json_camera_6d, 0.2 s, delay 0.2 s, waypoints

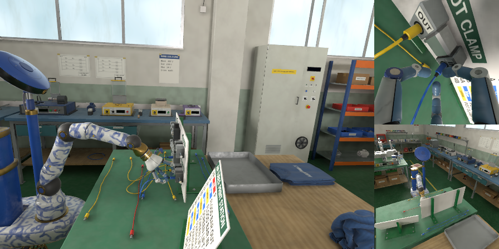R -89 266 1130, 66 72 20, 41 -12 -91, 26, tips 0 -21 133, 18 11 133, -18 10 132. Base. Camera 647, 4 -97 -24
{"arm": {"position": [-0.089, 0.266, 1.130], "rotation": [0.628, -0.683, 0.373, 0.406, -0.122, -0.906], "gripper": 0.026, "thumb": [0.000, -0.021, 0.133], "index": [0.018, 0.011, 0.133], "middle": [-0.018, 0.010, 0.132]}, "base": [0.000, 0.000, 0.000]}

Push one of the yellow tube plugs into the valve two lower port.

{"arm": {"position": [-0.105, 0.257, 1.126], "rotation": [0.630, -0.682, 0.371, 0.404, -0.120, -0.907], "gripper": 0.026, "thumb": [0.000, -0.021, 0.133], "index": [0.017, 0.010, 0.133], "middle": [-0.018, 0.011, 0.133]}, "base": [0.000, 0.000, 0.000]}
